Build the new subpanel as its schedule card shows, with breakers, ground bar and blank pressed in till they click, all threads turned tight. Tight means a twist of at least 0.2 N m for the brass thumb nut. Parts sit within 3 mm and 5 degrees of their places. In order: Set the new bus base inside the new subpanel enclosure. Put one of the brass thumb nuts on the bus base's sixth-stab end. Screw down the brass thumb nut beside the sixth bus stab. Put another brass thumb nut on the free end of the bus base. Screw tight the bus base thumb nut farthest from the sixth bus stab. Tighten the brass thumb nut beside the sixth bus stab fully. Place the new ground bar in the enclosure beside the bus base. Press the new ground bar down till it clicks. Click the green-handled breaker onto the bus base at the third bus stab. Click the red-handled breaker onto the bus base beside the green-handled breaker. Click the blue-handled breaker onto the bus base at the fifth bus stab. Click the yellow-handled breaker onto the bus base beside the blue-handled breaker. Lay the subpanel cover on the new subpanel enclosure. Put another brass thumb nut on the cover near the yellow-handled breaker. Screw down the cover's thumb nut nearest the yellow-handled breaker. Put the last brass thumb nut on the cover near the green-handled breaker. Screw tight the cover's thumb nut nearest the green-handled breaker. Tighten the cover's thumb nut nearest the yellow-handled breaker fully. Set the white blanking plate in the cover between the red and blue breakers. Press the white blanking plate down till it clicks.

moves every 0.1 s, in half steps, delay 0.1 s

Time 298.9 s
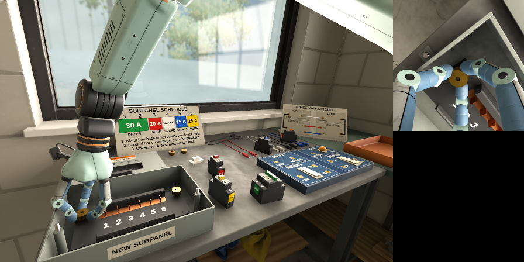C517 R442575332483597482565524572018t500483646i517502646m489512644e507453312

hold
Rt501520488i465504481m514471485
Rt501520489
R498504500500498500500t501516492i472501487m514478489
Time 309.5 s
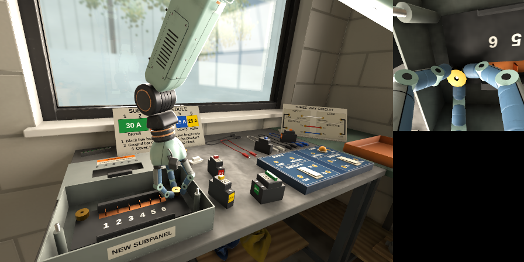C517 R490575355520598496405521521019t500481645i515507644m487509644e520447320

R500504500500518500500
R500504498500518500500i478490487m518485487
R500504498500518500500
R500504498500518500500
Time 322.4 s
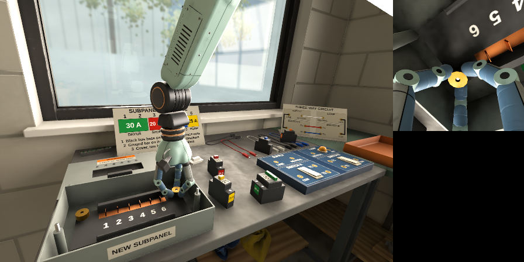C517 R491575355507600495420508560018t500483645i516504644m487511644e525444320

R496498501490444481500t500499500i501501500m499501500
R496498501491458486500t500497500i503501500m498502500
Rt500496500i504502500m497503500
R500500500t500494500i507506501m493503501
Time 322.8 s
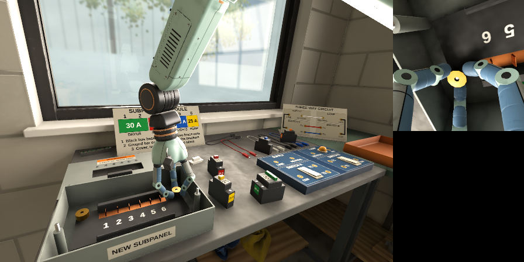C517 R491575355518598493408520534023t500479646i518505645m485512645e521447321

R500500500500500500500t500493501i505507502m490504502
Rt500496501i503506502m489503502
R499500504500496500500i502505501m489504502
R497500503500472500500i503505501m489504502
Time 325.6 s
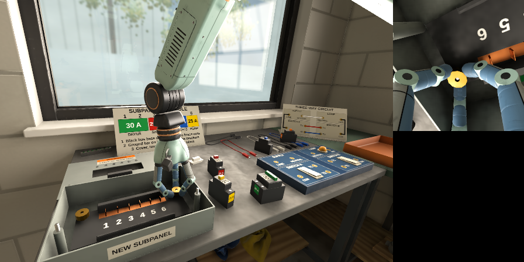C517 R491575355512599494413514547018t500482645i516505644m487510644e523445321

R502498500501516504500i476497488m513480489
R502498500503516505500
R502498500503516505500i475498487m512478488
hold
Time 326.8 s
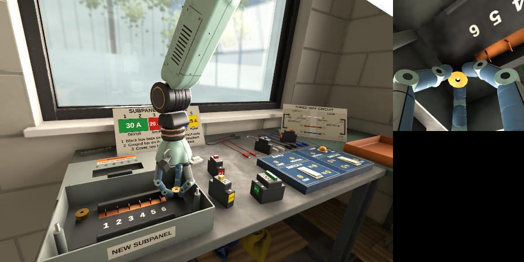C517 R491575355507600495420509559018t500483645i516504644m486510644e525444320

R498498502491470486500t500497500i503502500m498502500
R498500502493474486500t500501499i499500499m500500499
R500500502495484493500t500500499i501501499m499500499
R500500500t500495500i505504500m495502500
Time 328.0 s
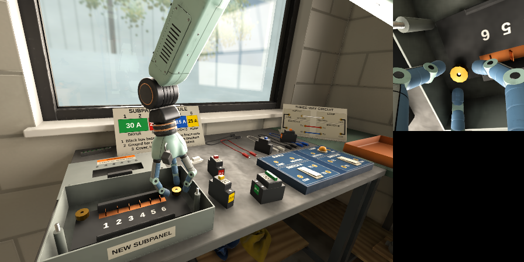C517 R491570356519598492410520538045t500472646i525515647m470516648e523445320

R500434498i500499499m506498499
R500456500
R500478500
hold
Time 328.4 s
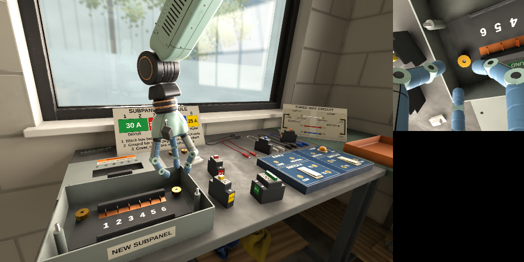C517 R491557355519598492410520539042t500472646i525515646m474515647e527438315

hold
hold
R474486506502508500500t500487500i511506500m490506500
R444472512502518500500t500475500i521512500m479512500
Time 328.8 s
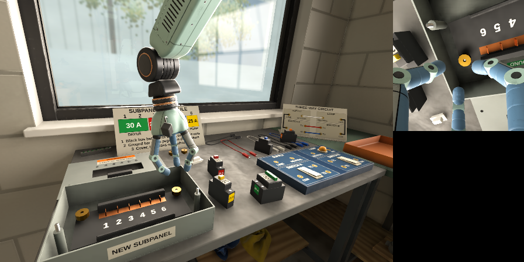C517 R490556356519598492410521539042t500471646i525515646m474515647e527438315

R420460517502526502500t500466500i529517500m471517500
R407454520503530503500t500466500i532518500m468518499
R401448521503534503500t500478500m478513499
R401450521503534505500t500488499i512507499m488507499
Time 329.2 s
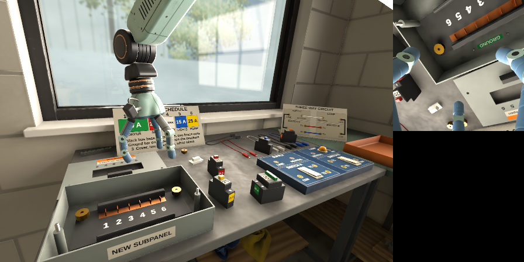C517 R472546360516598490420518557120t500431647i559534647m441534647e522442315

R401452521503534505500
R405454520501532504500t500498500
R425462516501524504500
R446474512502518502500
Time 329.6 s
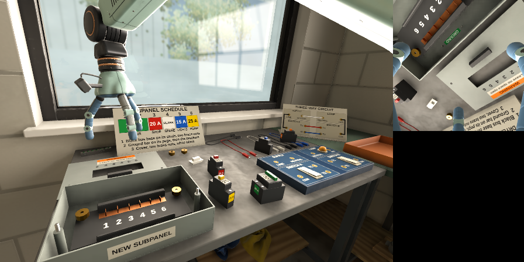C517 R451536364511599489436516575136t500424646i566538647m434538647e512453318

R472486506
hold
R500500502
hold
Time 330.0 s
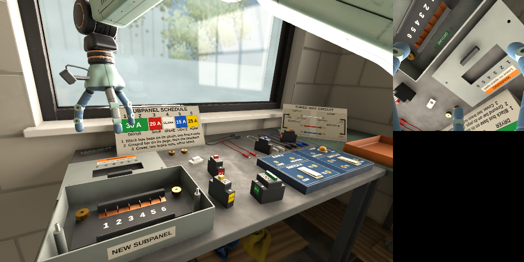C517 R446533365509599488440515579136t500424647i566538647m434538647e508459319

hold
R500502500
R500510498e502510498
R501526496e502530498
R503542497e502550498
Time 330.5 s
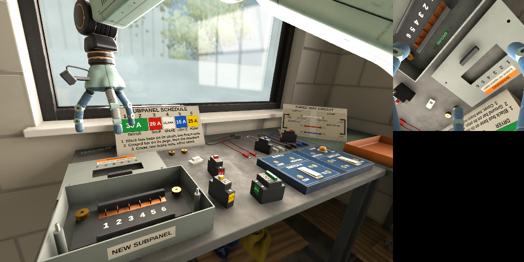C517 R446534365509599489440515579136t500424647i566538647m434538647e508460319

R502548498e500558498
R500550500e500558500
R497548503e500556500
R500542502e500550500
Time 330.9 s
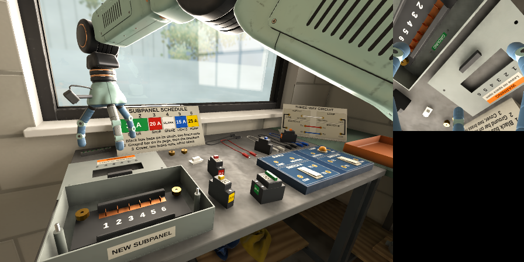C517 R446545364509599488440515579136t500424647i566538647m434538647e508472318

R500540502e500548500
R500540502e500546500
R500538502e500542500
R500530500e502538500
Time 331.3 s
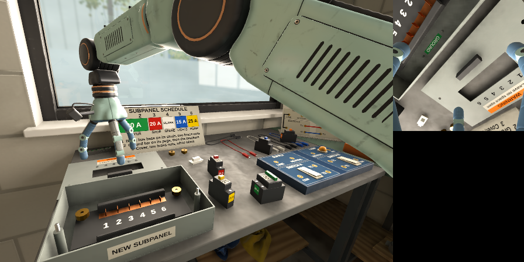C517 R446554365509599489440515579136t500424647i566538647m434538647e508482319

R500516500e502528498
hold
hold
hold
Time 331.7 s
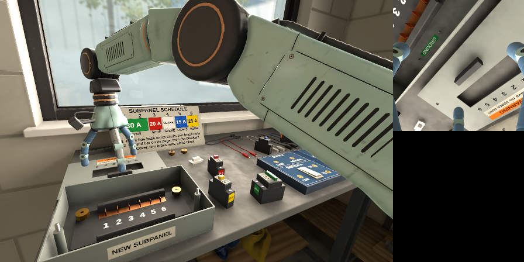C517 R446558365509599489440515579136t500424647i566538647m434538647e508488318

hold
hold
B503501500
B513505500
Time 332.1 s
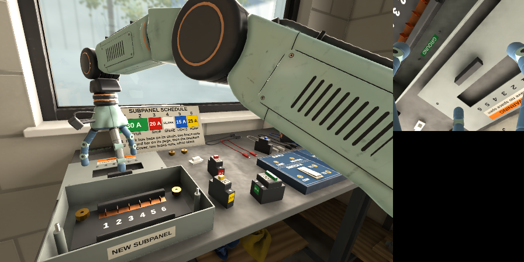C517 R446558365509599489440515579136t500424647i566538647m434538647e508488318

B525509500
B537514500
B548517500
B555519500
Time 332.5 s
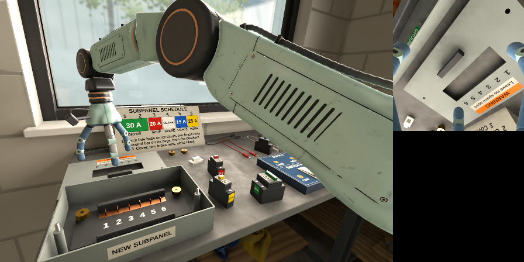C517 R437558374509599489440514579136t500424647i566538647m434538647e501488326

B557520500
B557521500
B555520500
B549518500
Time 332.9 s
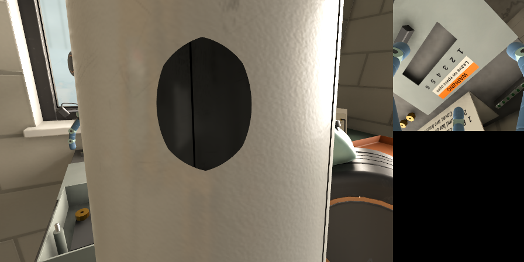C517 R418558393509599489440515579136t500424647i566538647m434538647e483488344

B542515500
B531511500
B519507500
B507503500
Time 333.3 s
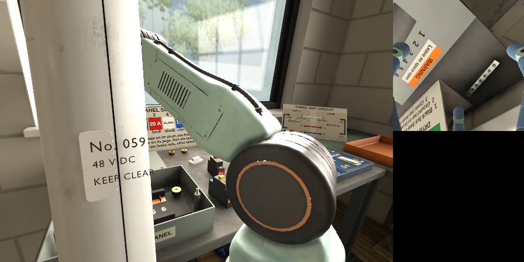C517 R405559406509599488440515579136t500424647i566538647m434538647e469488359

hold
hold
hold
hold
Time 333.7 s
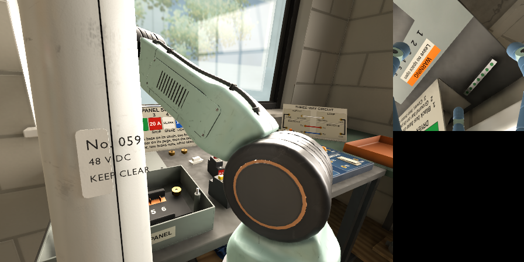C517 R405558406509599489440515579136t500424647i566538647m434538647e468488360

hold
hold
R506524512t500498500i502501500m498501500
R509546523500502500500
R508552526
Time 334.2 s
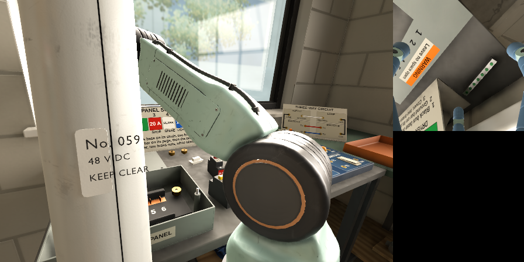C517 R406560407509599489440515579137t500423647i566538646m434538647e468489361

R509546523
R506540518
R503534515
R500532510
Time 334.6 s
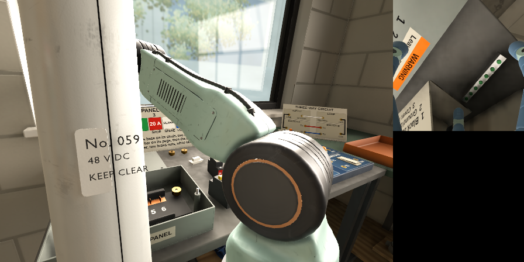C517 R408570412509599488441515579140t500422647i568539646m432539647e467494364

R498526508
R497516503
hold
R500500500
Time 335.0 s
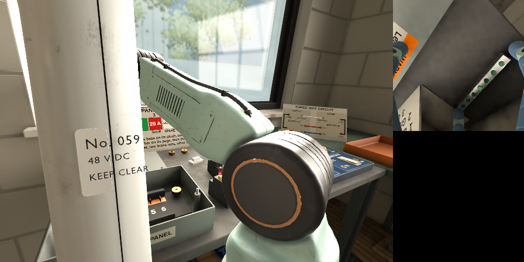C517 R407576414509599488441515579140t500422647i568539646m432539647e466498365

Rt500507500i494497500m505497500
Rt500508501i497499501m502499501
Rt500508502i490495503m509494503
Rt500501500i496498500m504498500
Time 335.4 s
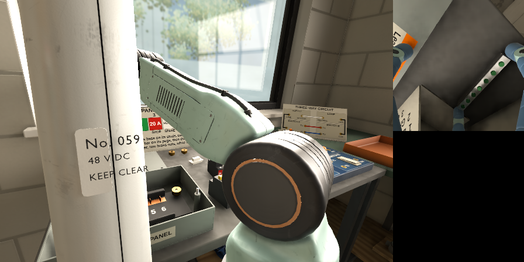C517 R407576414509599488441515579131t500429647i564537647m435538647e466498365

Ri498499499m507496499
Rt500499499i504502499m496503499
Rt500502499
Rt500503500
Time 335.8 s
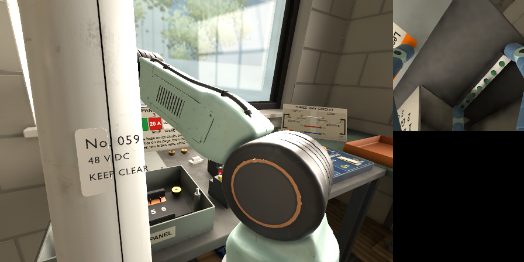C517 R407576414509599488441515579129t500429647i564537647m437536647e466498365

Rt500504500
Rt500504501i492496502m508495502
Rt500502500i496498500m503498500
Rt500500499m507496499
Rt500499499i503502499m497503499
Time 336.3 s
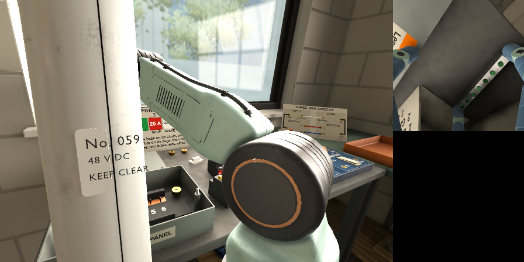C517 R407576414509599488441515579123t500434647i562535647m437535648e466498365

hold
Rt500501501i492496501m507497501
Rt500509501i482490502m519489502
Rt500501500i497499500m502499500
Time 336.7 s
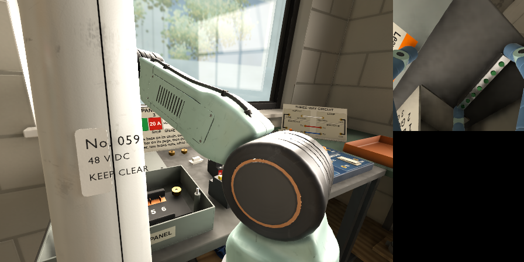C517 R407576414509599488441515579122t500434647i561535647m439535647e466498365

Rt500502500i494498501m505499501
Rt500507500i484494502m515495502
Rt500515501i476488502m524488502
hold
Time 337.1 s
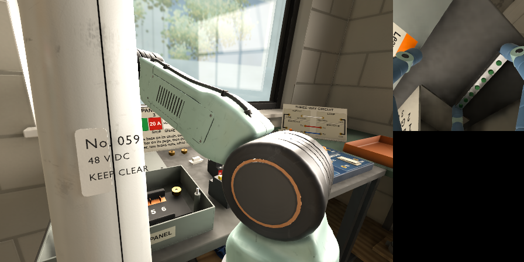C517 R407576414509599488441515579113t500442647i560531647m439532647e466498365

hold
R500498500t500502500i477494501
R500490498
R500480492t500482498i498507498m504506498
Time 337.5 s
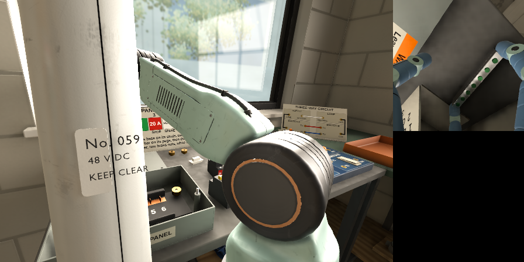C517 R407576414509599488441515579104t500452648i560526648m439527648e466498365

R499472479t500482499i498508498m504507498
R500466465i497508498m505507498
R503458451i494505499m506504499
R508454444i493503500m506502500
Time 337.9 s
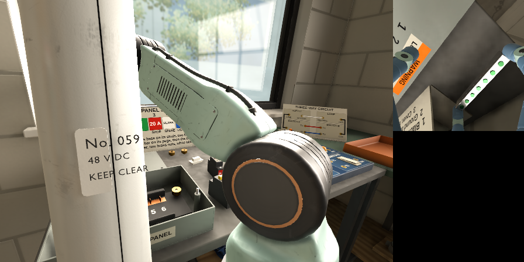C517 R407569408509599489441515579121t500434647i562535645m439535645e468492362

R511458449i492501501m507501501
R509468461i492499502m508499502
R505482479i491498502
Ri490497502m509497502
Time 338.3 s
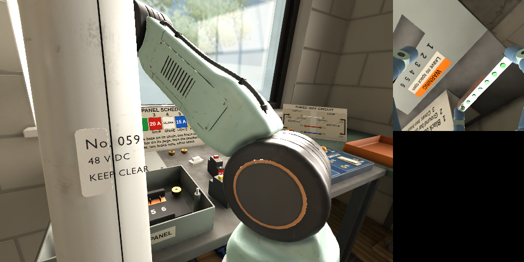C517 R409561399509599489441514579123t500434647i561537645m439537645e472479356

Ri490496502m510497502
Ri489495502m511496502
hold
Ri488496502m512496502
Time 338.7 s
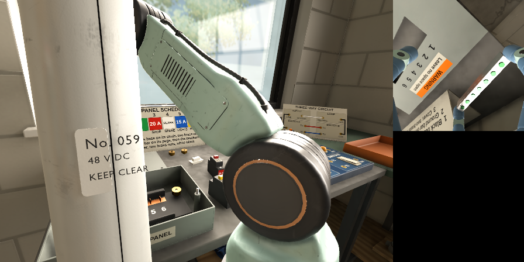C517 R409561398509599489441515579122t500434647i561535646m439535646e472478356

Ri487496502m513496502
R507496497500506500500i486496502m513496502
R531488491500518500500m514496502
R555480482500528502500i485497502m515496502
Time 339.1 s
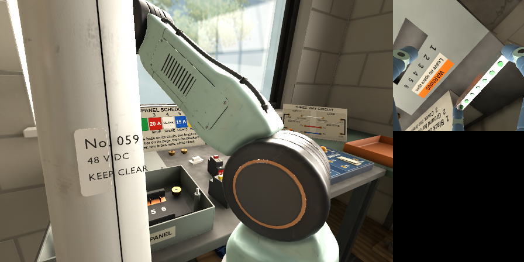C517 R410561398509599488444515581120t500434647i560533646m439534646e472477356

R571474475500536502500i485497502
R574472474500540500500i484497502m516497502
R562478479500534498500i483497502m517497502
R544484485498524498500
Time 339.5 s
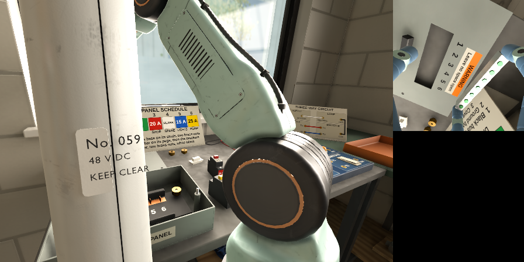C517 R425555393504599487467514593120t500434647i560533646m440533646e484463351

R520492492498512500500i482497502m518497502
R505498497
R500500500i481497502m519497502
Rm520497502
Ri480496502 B498499501
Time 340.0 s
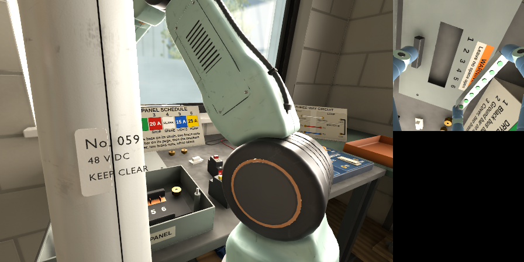C517 R429554391503599486475515596120t500434647i560533646m440533646e489459349

Ri479496501m521497501 B492495505
B481488511
Ri478496501m522497501 B470481518
B460474523
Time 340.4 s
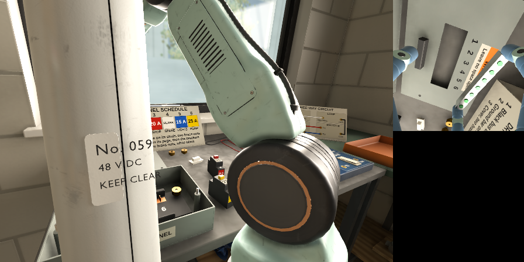C517 R431554388504599485473515595120t500434647i560533646m440533646e492459346

Ri477496501m523497501 B453469528
B450467530
Ri476496501m524497501 B448466531
Rm525497501 B451468530
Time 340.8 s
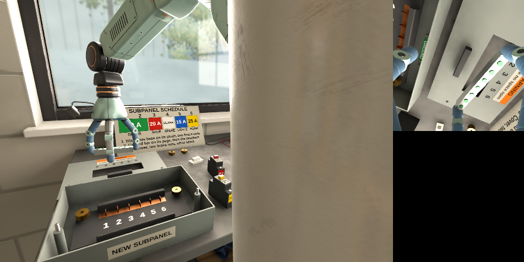C517 R446554367505599486466515593120t500434647i560533646m440533646e510459331

Ri475496501 B455471527
Rm526497501 B463476522
Ri474496500m526497500 B471481517
Ri473496500m527497500 B482488511
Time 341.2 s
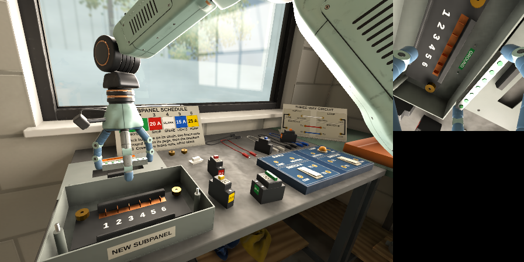C517 R462554348506599487458515590120t500434647i560533646m440533646e528459317

hold
Ri472496500m528497500
hold
Rm529496500
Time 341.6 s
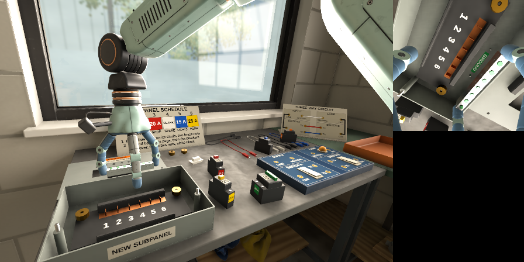C517 R466554344506599487456515589120t500434647i560533646m440534646e533459314

Ri471497500
Rm530496500
Ri470496500
Rm531495500
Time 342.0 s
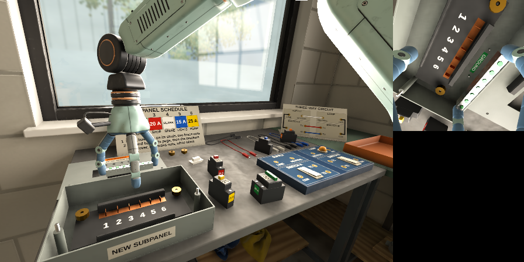C517 R465554344506599487456515589120t500434647i560533646m440534646e533459314

Ri469496500
Rm532495500
R499506502i468496499m533495499
R498524504502500501500
R499542508i467496499
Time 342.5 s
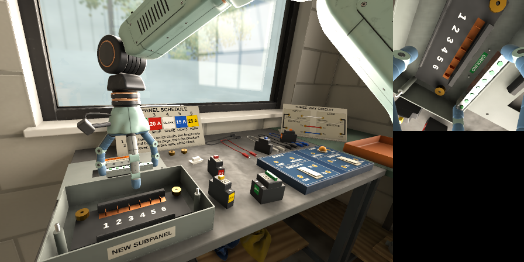C517 R465555344506599487456515589119t500434647i560533646m440534646e533459314

R499552508m534495499
R498554505i466496499
R499548502m535494499
R499538502i465496499
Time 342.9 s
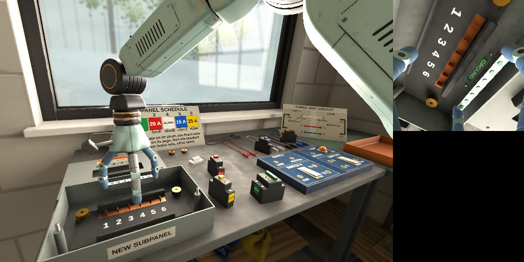C517 R465566346506599487456514589119t500434647i560533646m440534646e529462317

R500522500
R500506500i464496499m536494499
hold
Ri463496499m537494499
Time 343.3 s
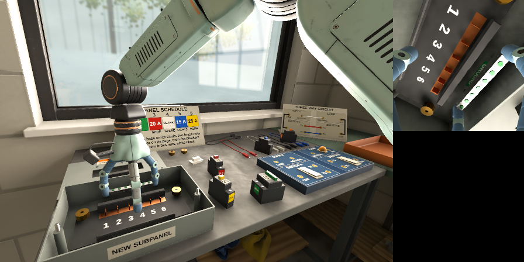C517 R465570346506599487456514589119t500434647i560534646m440534646e528464318

Rm537494498
R500502500i462495498m538494498
R499512502502500501500
R499522502m539493498
R499524502i461495498
R500522500m540493498
